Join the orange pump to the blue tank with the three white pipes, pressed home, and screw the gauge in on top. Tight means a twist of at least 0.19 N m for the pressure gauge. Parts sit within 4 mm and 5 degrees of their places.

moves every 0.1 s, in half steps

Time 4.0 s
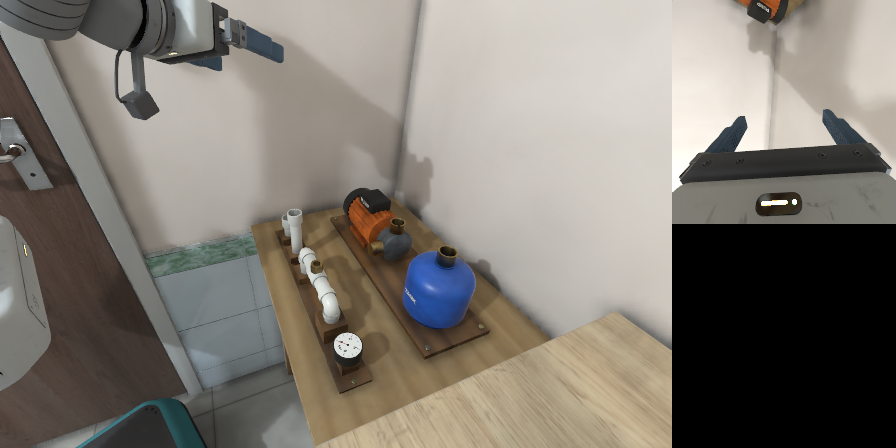C535 R469517375550534579414516548110e371435311

hold
B503500494
B511500479
B521499458
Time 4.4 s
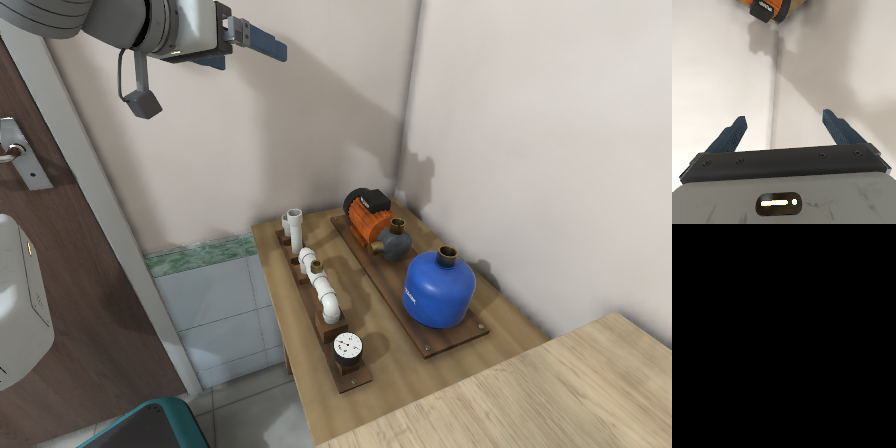C535 R470517374551534579414516549110e373435312

R507502501 B528499440
R504502498 B530499429
B527499428
R499500498 B519498439
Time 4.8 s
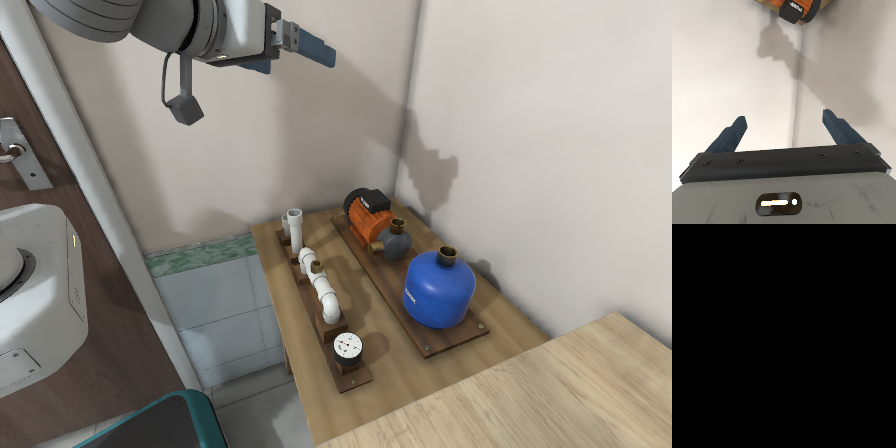C535 R489517366561534571422516560110e382435318

hold
R496498500
hold
R498498501
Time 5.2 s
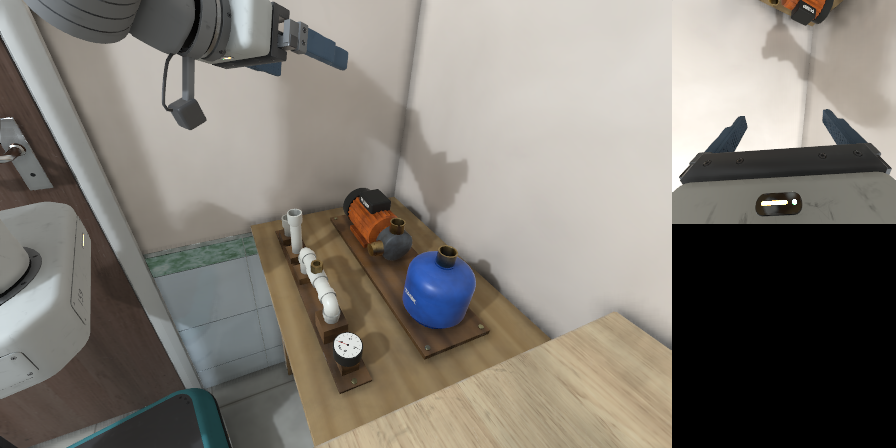C535 R491517361565534568424516564110e384435319

hold
hold
hold
R498502501498498501460 B500500500
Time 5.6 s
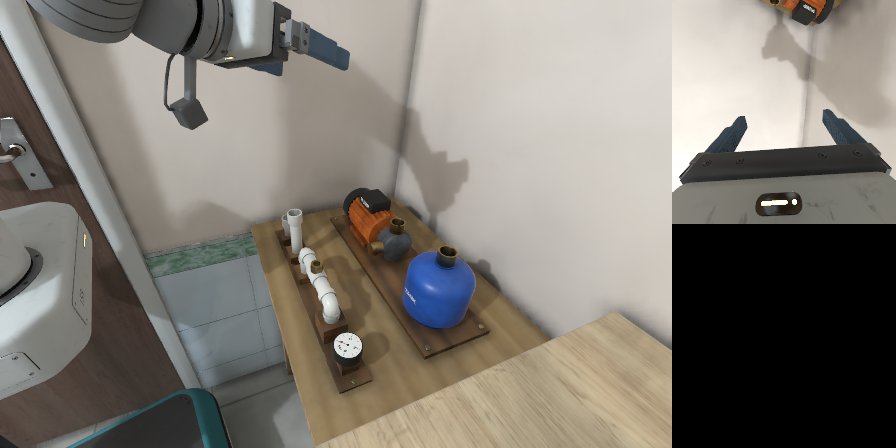C535 R492517362565534568424516564110e384435319

R495516509487488499500
R490534517471476499500
R482552525455460497500
R476566530446450495500
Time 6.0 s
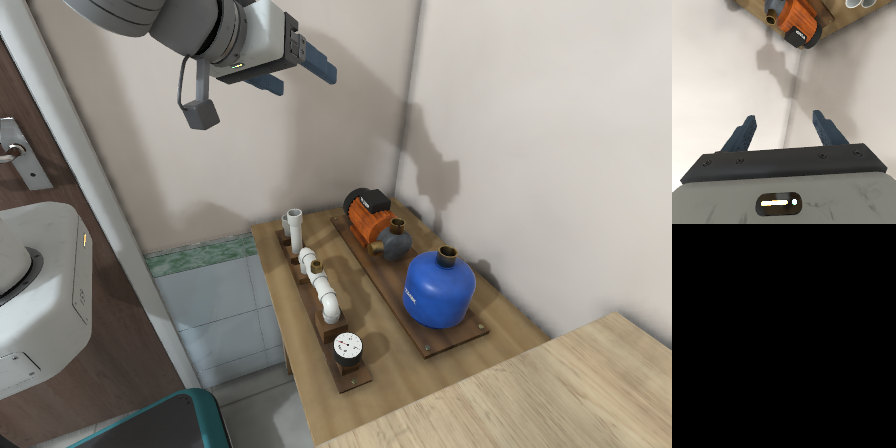C535 R490523365554546570416526548081e387435319

R475574533440442491500
R475576533439440489500
R476574530440436487500
R476572530443434483500
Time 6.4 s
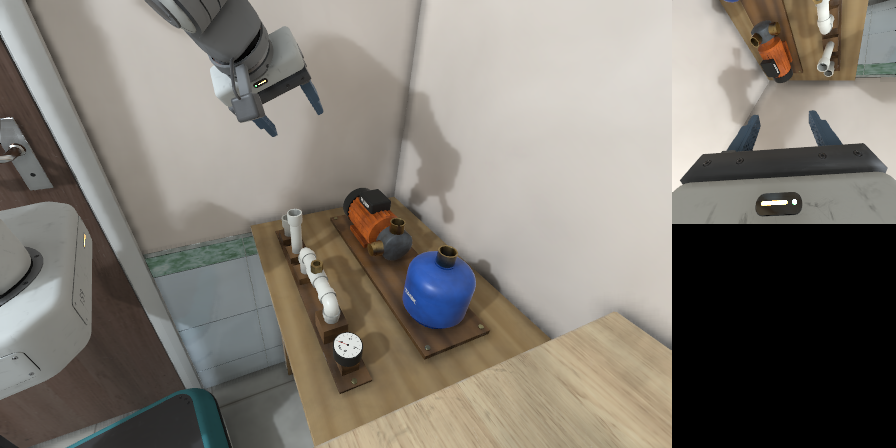C535 R484540372527574561410543488070e396436321

R478570529447432479500
R480570528449432478500
R479568527452432475500
R481568528456430473500
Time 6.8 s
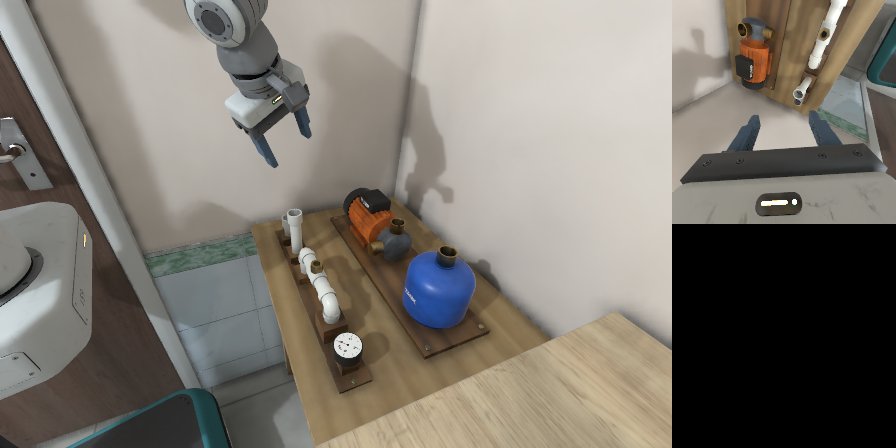C535 R480554378516589543436542435070e405438327

R481566528460428474500
R484564529462426473500
R486562528464424472500
R484562529468424470500
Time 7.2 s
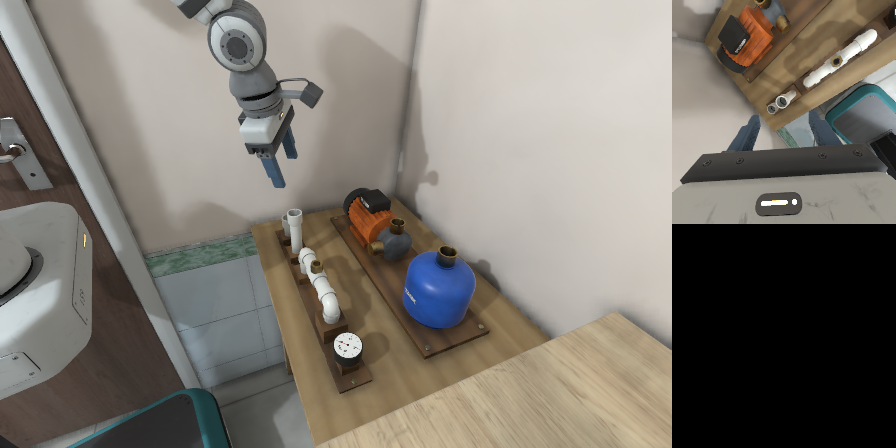C535 R477565383515595528479531407070e412442336

R487562530472424471500
R487562532474422470500
R487558532477424473500
R487554530481430476500
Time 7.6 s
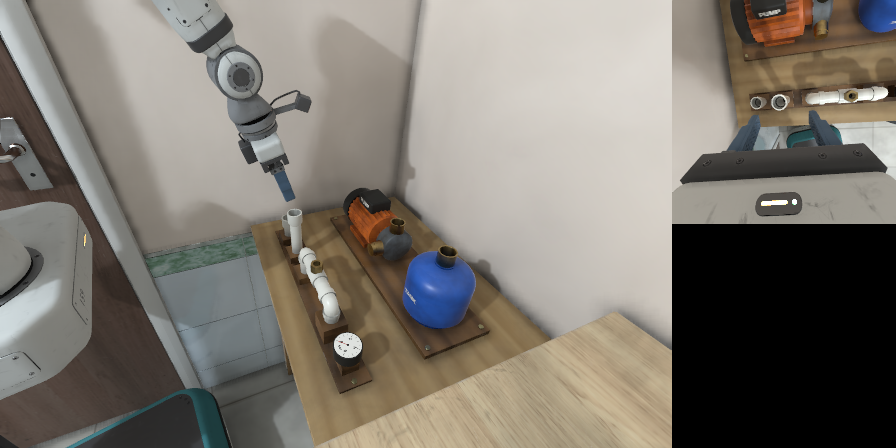C535 R474579390522595520541509409070e417446345

R488542523488444481500
R492528517492460486500
R497514508497480493500
R499504503498492496500
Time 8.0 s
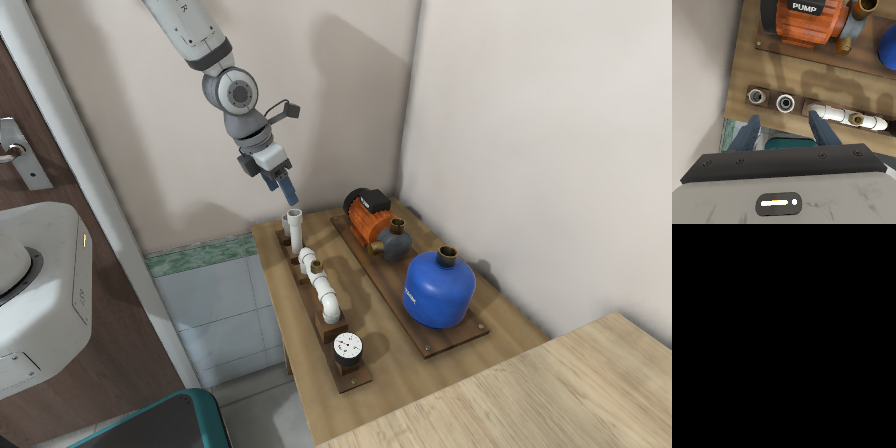C535 R473584393525595521562500422070e420449350

hold
R500498500
hold
R503512501500502500478
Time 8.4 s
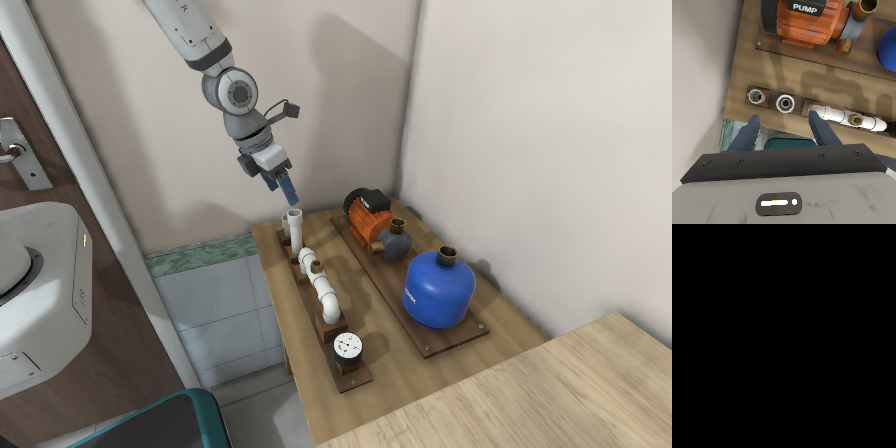C535 R473584393526594521563500422070e420449350

R509530505
R515552509499502503500
R520570511
R520572511
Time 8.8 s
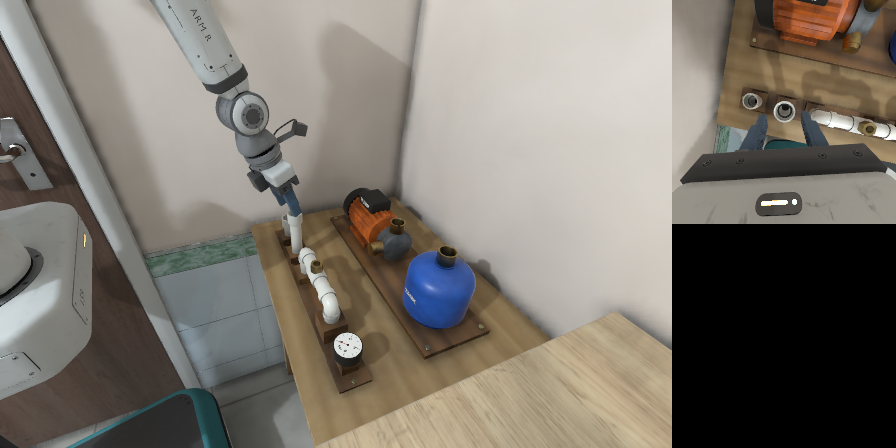C535 R476595394525595520562500422048e427455356

R517564510
R513548510
R510536509
R507524506
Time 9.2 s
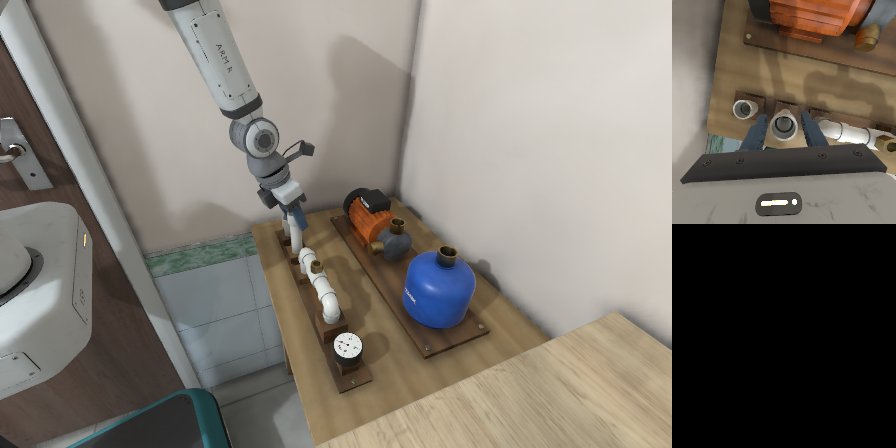C535 R479604396525595520562500422048e435463362

hold
hold
hold
hold
R500500500500500500460
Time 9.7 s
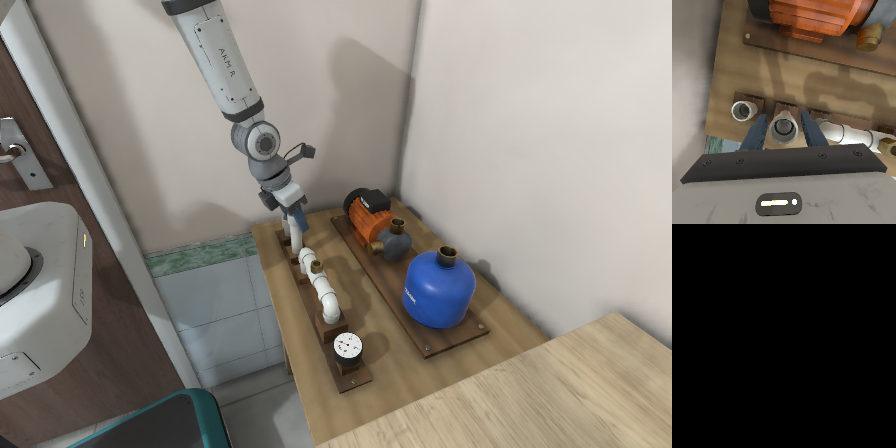C535 R479606397525595520562500422048e436464362

R500500500500500500460
R500500500500500500460
R500500500500500500460
R500500500500500500463
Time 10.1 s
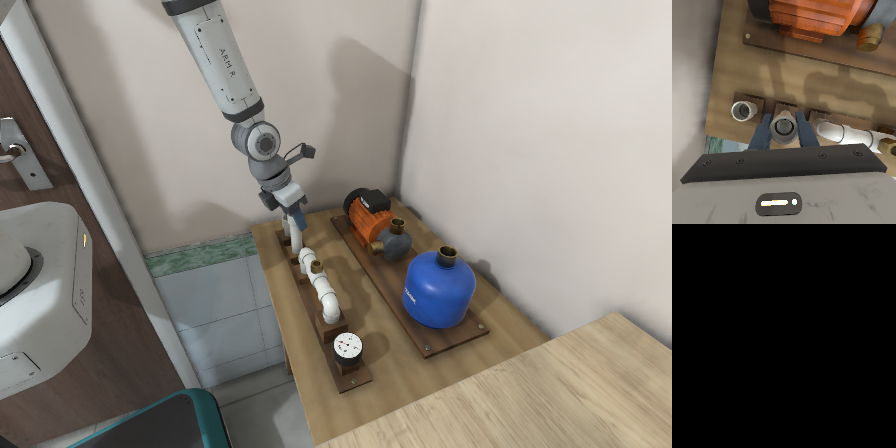C535 R479606397525595520562500422033e436464362

hold
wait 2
R500474500
R502446499
R516418497500504500500
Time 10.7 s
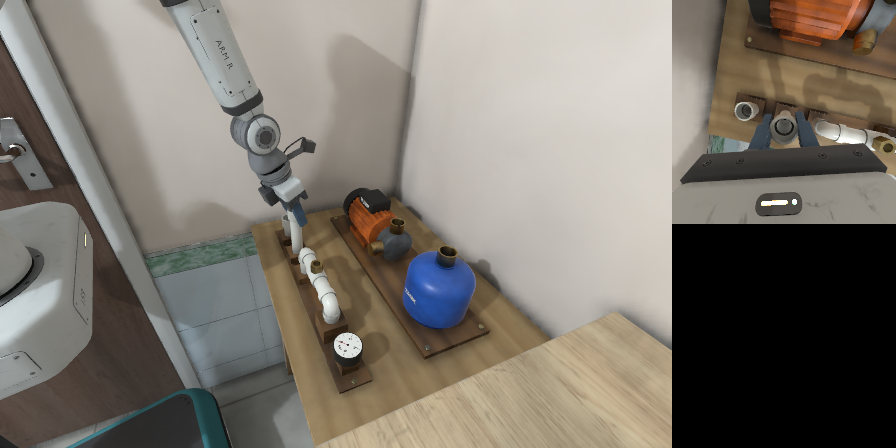C535 R479603397525595520562500422032e433461360

R537404495500508500500
R563394495500510500500
R581396491500512500500
R604412488500514500500
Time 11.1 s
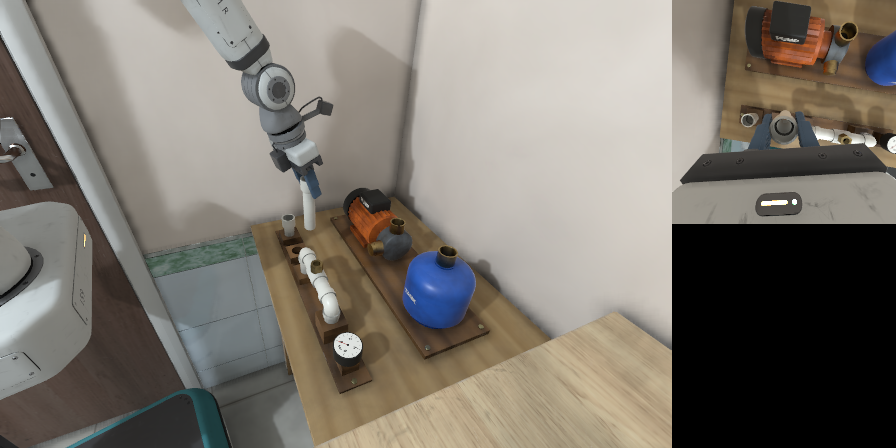C535 R490581395526595518557500418032e427452351

R621434487500516500500
R632460489500516500500
R637480489499514498500
R634496488499512498500
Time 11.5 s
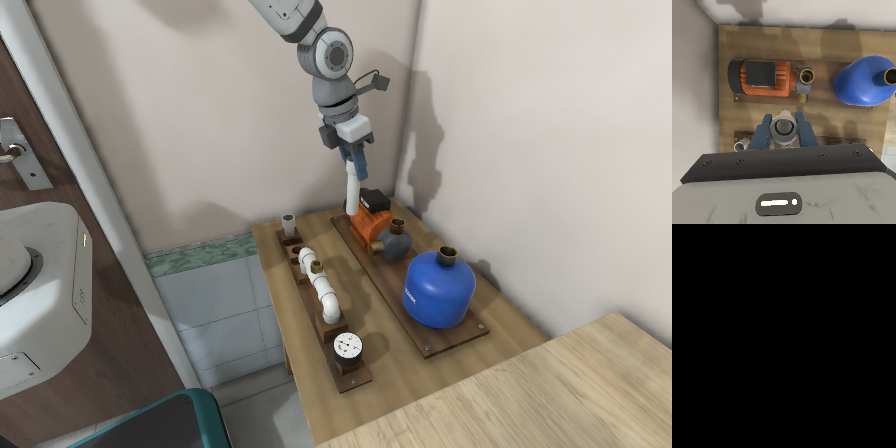C535 R515571393527595515548500412032e436457349

R625500488499512498500
R598502490500510500500
R567500495
R533500497501504497500
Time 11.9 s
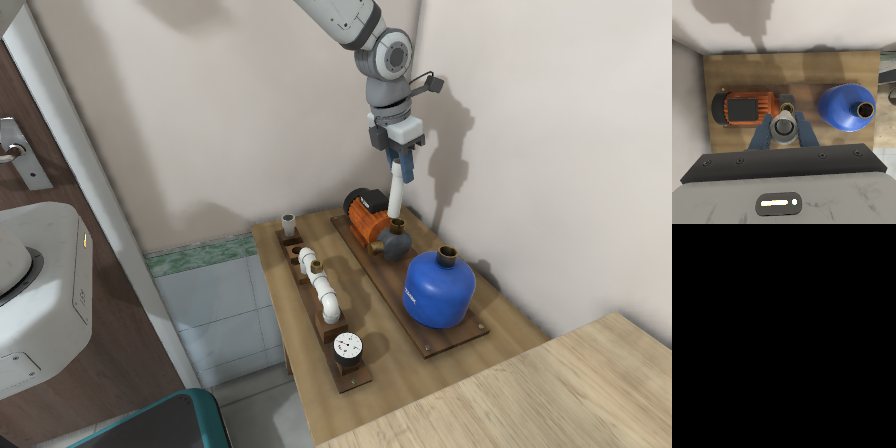C535 R536572391528595513542500409032e447467350

R513498499
hold
hold
hold
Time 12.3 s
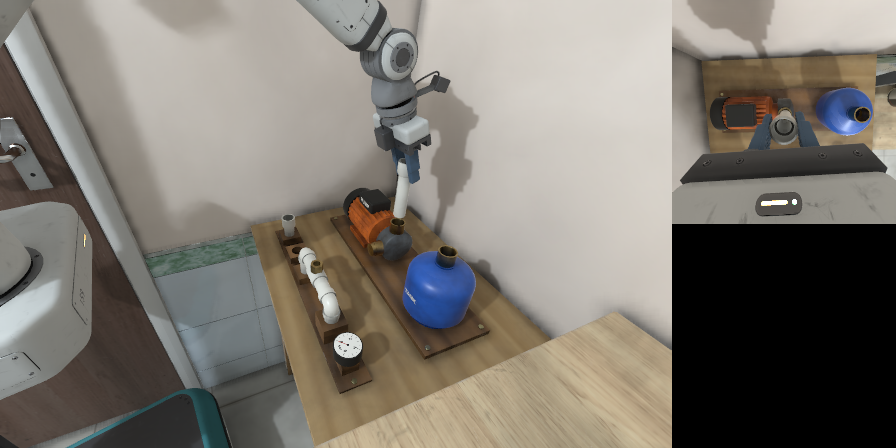C535 R538572391529595513541500409032e448468349

R500506500
R501512502
R501518502
R501520502
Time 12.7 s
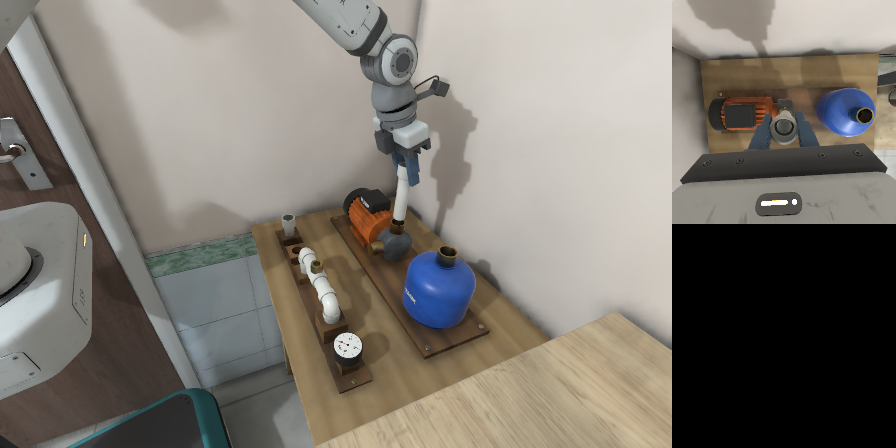C535 R538573391529595513541500409032e449469350

R500524500
R500528500
R500530500
R500530500
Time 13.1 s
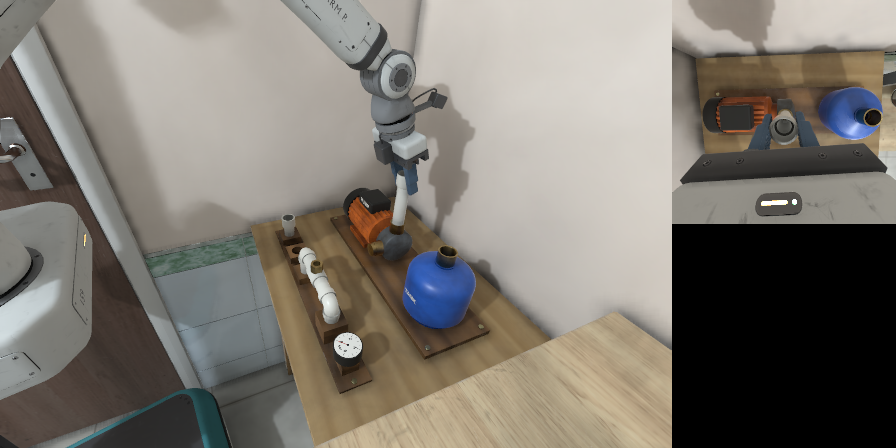C535 R538579391529595513541500409032e451471351

R500518500
hold
hold
R500514500
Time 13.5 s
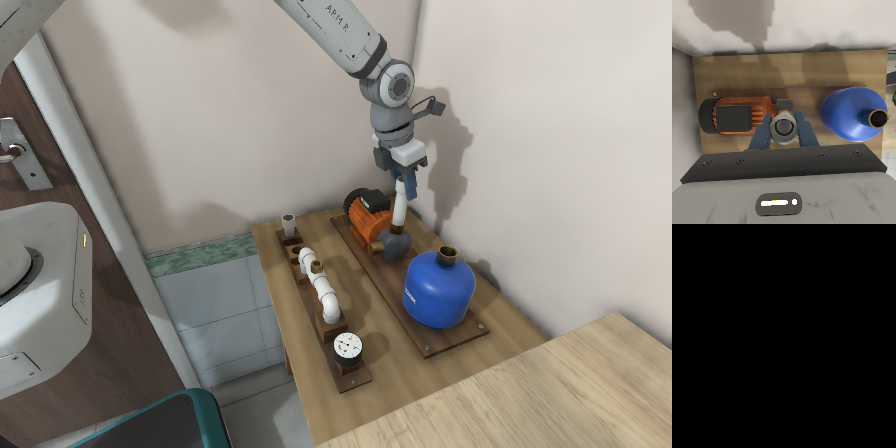C535 R538582391529595513541500409032e451472351

R500528500
R500540500
R500550500
R500552500
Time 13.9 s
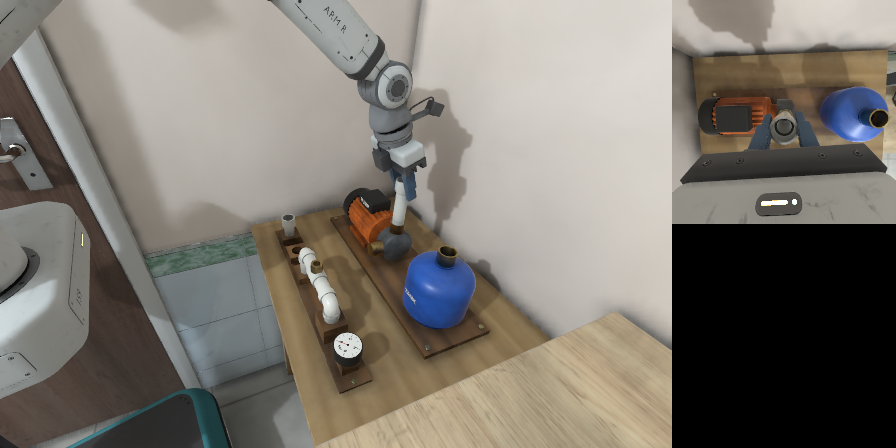C535 R538582391530594514541500409032e452473352

R500548500
R500534500
R500518500
R500504500
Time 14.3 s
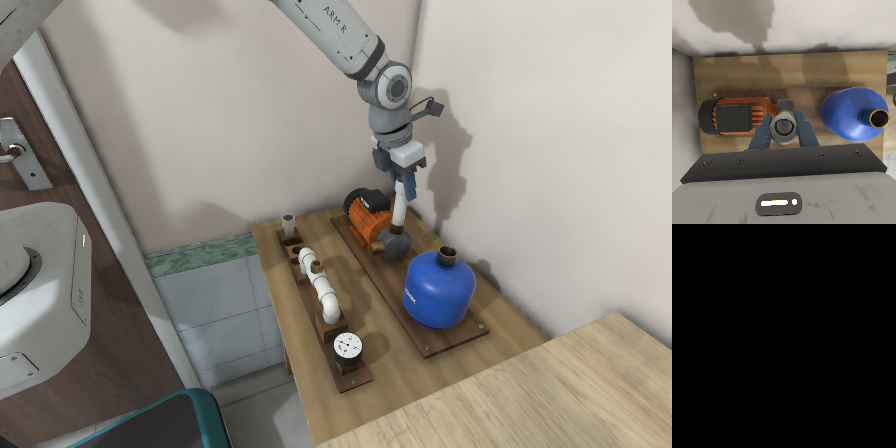C535 R538582391530594514541500409032e452472351

R500494500
R500492500
hold
hold
R500492500499498503518
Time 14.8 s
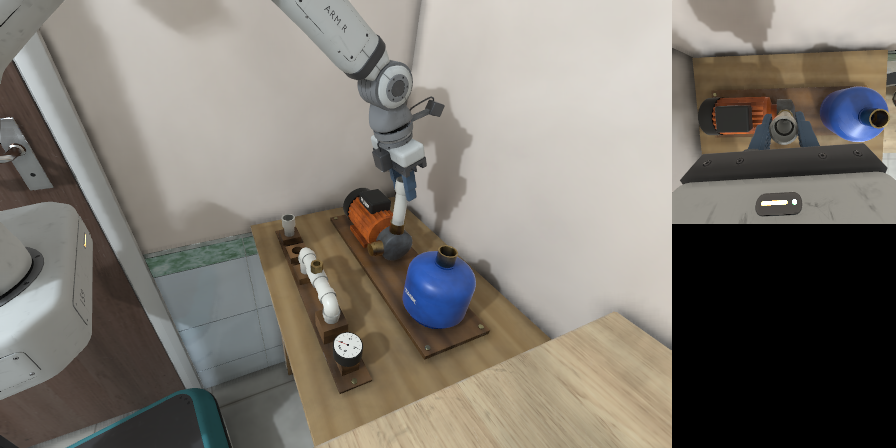C535 R538582391530594514541500409032e451472351

hold
hold
R499498498499500503500
hold
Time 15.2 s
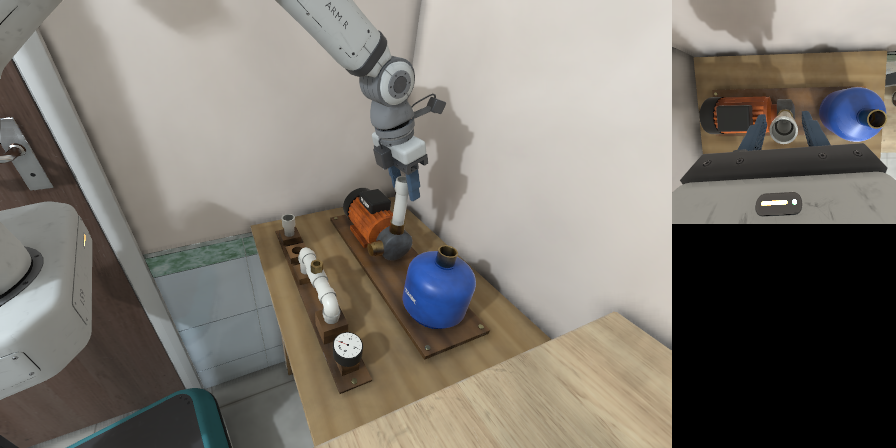C535 R538581391529595513542500409050e451472351

hold
hold
hold
R492476497500500500520
R478450494
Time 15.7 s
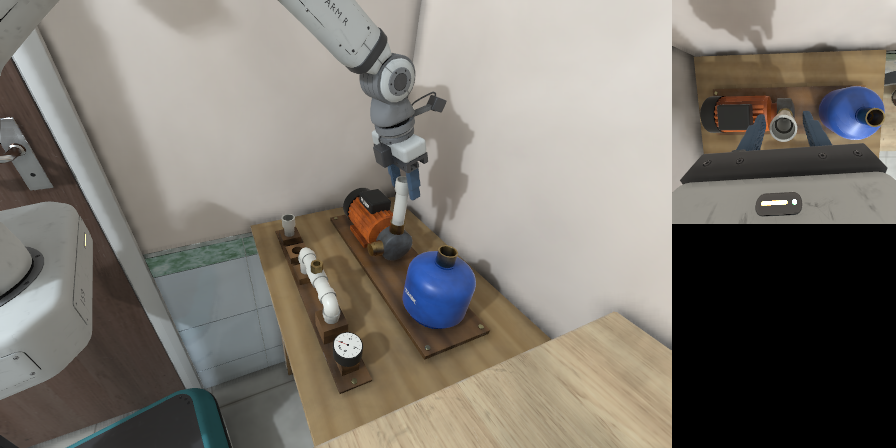C535 R537578391529595513542500409057e451471351

R450432500500496500500
R421442510499492503500
R394474528498486505500
R379506539498484505500
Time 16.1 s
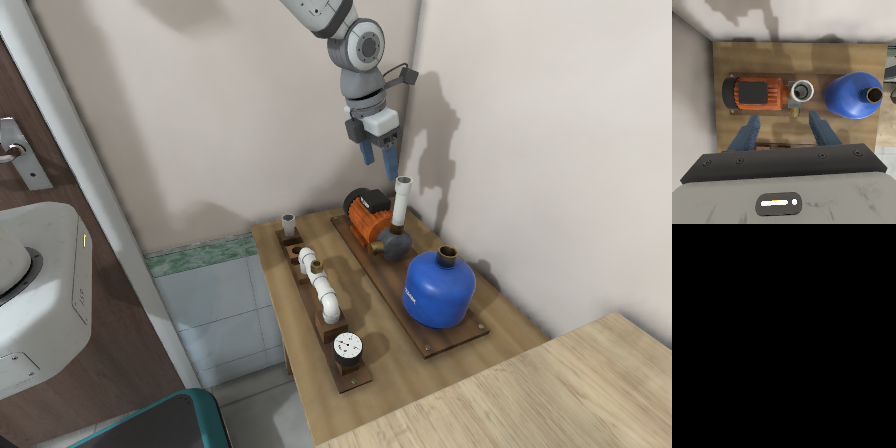C535 R521569394526595515548500412070e440460349

R375536543498482505500
R378552541497480503500
R386570538498480505500
R394582537498480505500
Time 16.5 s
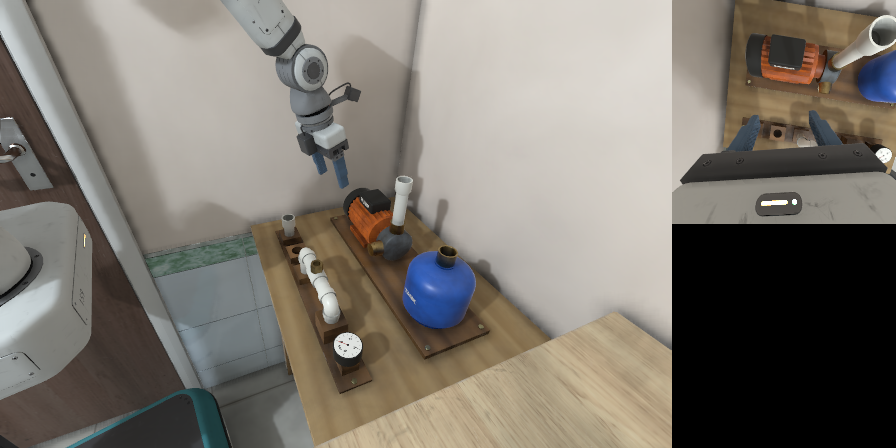C535 R497580402522596516559500419070e432456354

R399590534498482505500
R403592533497482503500
R407588531497482503500
R412582529498484505500
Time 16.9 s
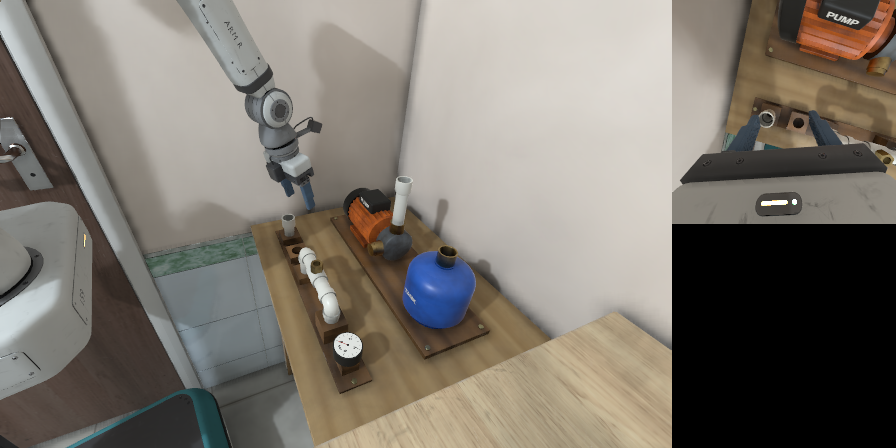C535 R480596408518597516567500426070e431461364

R432564525500488504500
R452544516499490503500
R477522508
R490508502500498500500
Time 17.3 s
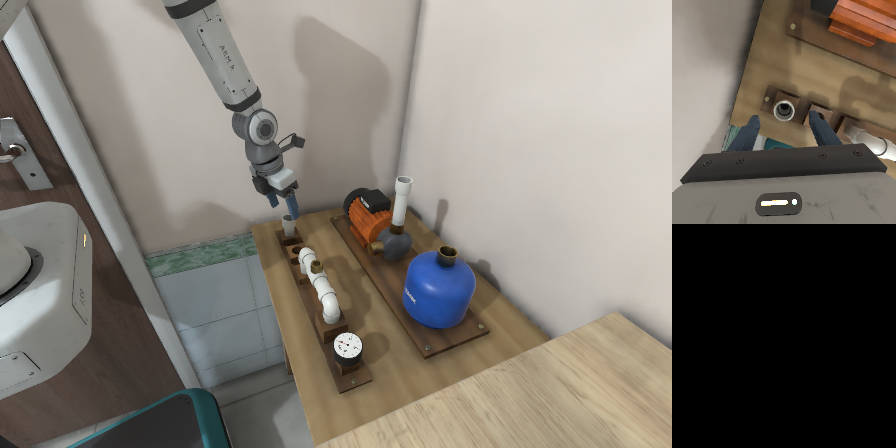C535 R469606412515597517572501431070e431466371

hold
R500498500
hold
hold
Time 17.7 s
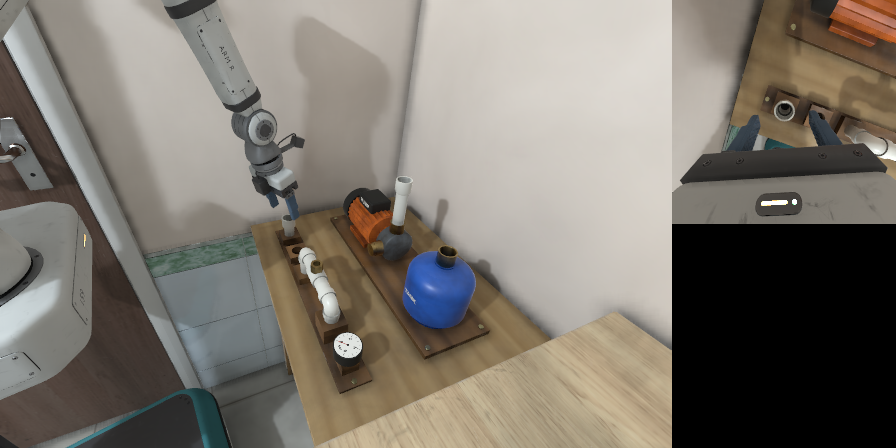C535 R469606412515597517572501431070e431466371

R503522503500500500478
R507544506
R509558507
R509554507
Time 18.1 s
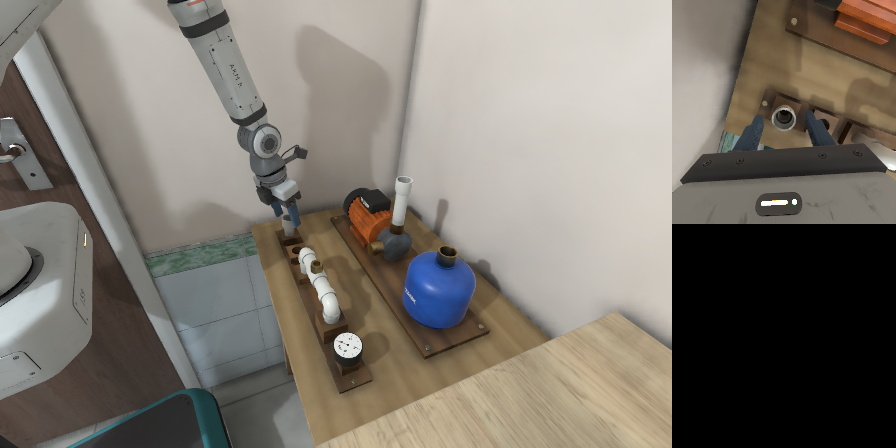C535 R471615413515597517572501431055e434471374

R507544506
R505534507
R504520505
hold
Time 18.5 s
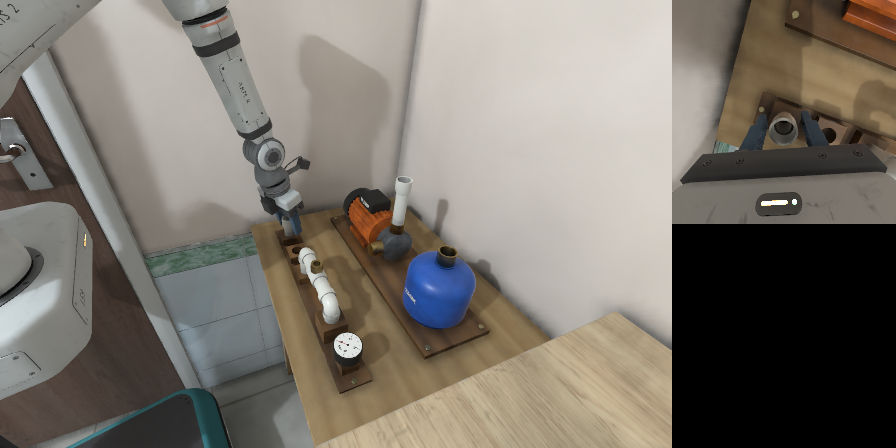C535 R472621414515597517572501431048e438478378

hold
hold
R500498500500500500460
R500498500500500500460
R500500500500500500460
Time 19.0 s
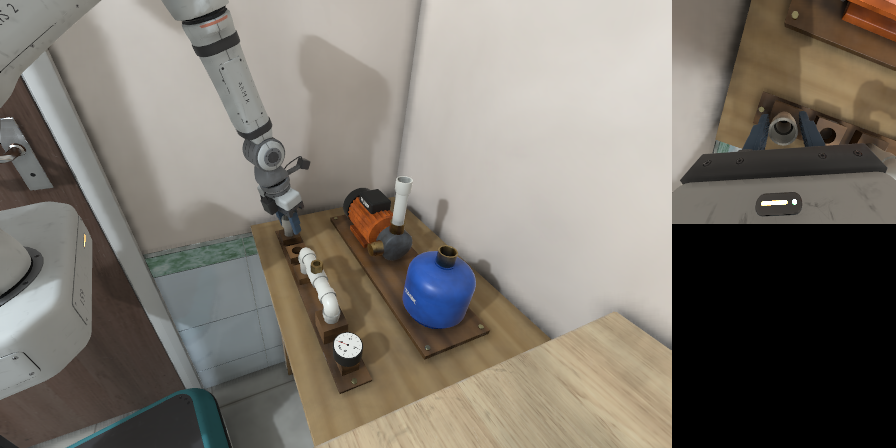C535 R472621414515597517572501431042e438478378

R499500498500500500460
R499500498498500501466
hold
hold
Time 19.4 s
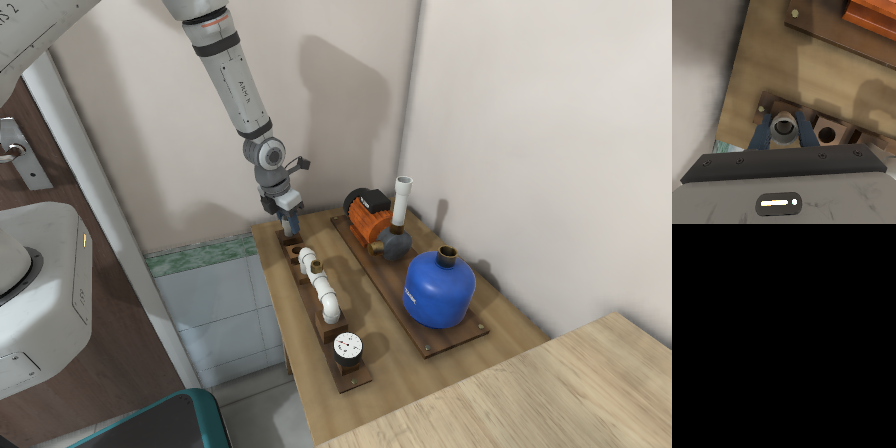C535 R472621414515598516572500431033e438478378

hold
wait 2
R500476500
R504450498
R522428484500506500500
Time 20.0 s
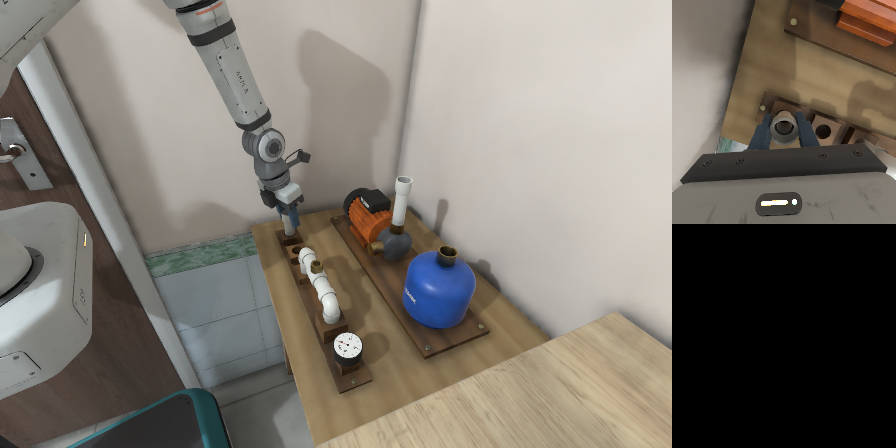C535 R472616414515597516572500431033e436474376

R543422464500512500500
R569418447500518500500
R582414438500520500500
R589414433500522500500
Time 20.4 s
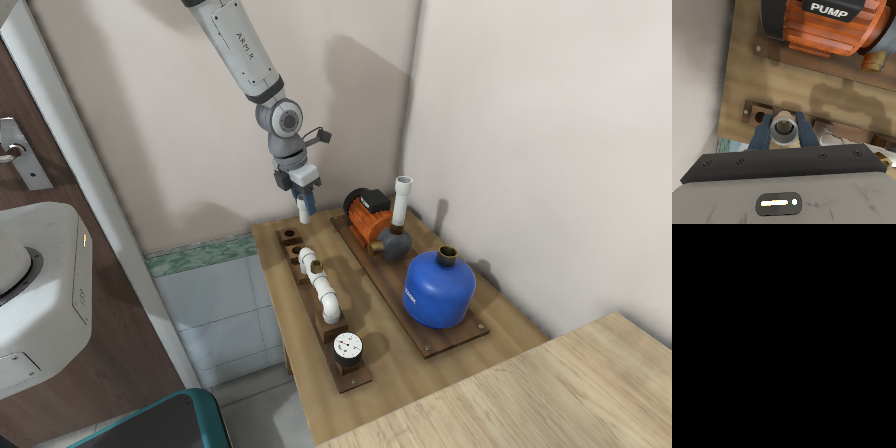C535 R486598403517597515563501422033e435464364

R590418431500522500500
R594426429498522501500
R597434426498522501500
R602444424497522499500
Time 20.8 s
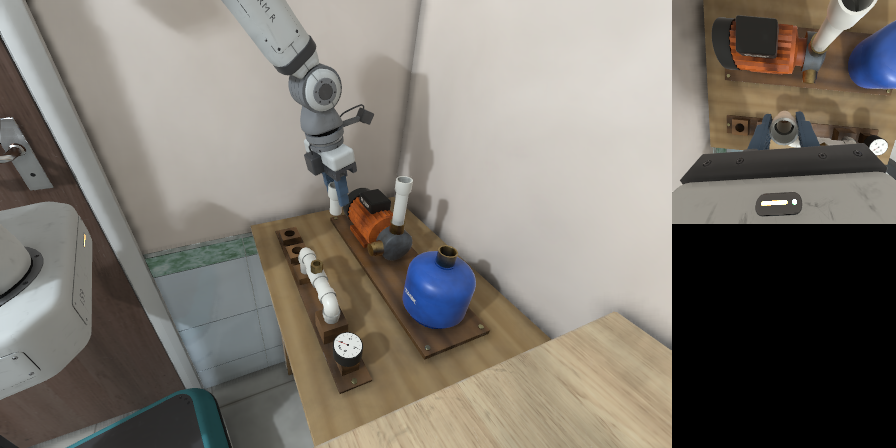C535 R505584388518598512550501414033e437459351

R603454421499522498500
R605466420499524498500
R608476417500524500500
R610486416500522500500
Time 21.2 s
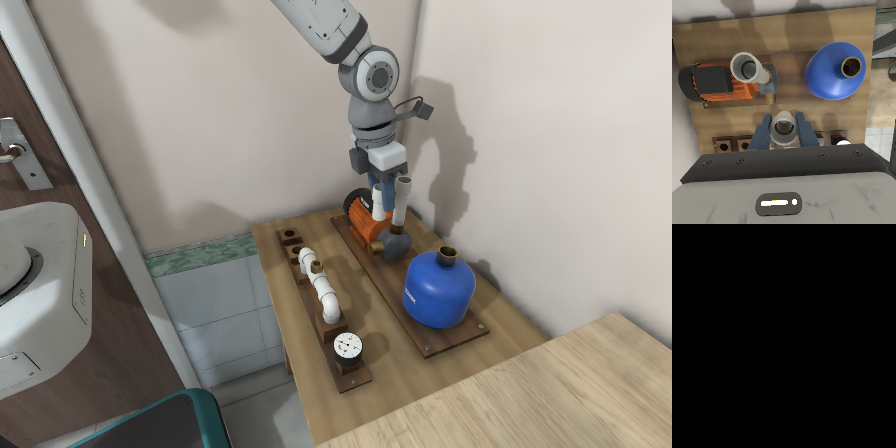C535 R526577372520598509536501407033e444461343

R610494416500522500500
R607498419497520499500
R598498425497520499500
R578498443499514498500
